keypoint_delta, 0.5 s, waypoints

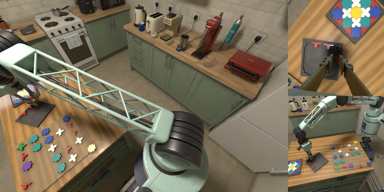R -867 763 497, 0 100 0, 23 0 97, 27. Base. Camera 821, 0 81 58, 100 0 0

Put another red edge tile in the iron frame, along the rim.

R500505499502501513498500491 B500500500
